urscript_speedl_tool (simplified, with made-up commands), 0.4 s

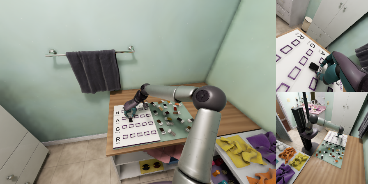R -56 596 503, 0 100 0, -99 0 -17, 9, tips 15 30 124, 15 63 125, 7 45 63, -10 42 56, -22 42 51. Base. Camera 639, 0 61 80, 100 0 0

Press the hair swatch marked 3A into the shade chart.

speedl(in_tool([0.001, -0.001, 0.033, 0.00, 0.00, 0.00]), a=5)
rq_move(255)
set_thumb([0.011, 0.061, -0.041])
set_index([0.016, -0.058, -0.041])
set_middle([0.000, 0.000, 0.003])
set_ring([0.000, 0.001, 0.000])
set_little([0.002, 0.000, 0.003])
set_base([0.000, 0.000, 0.000])
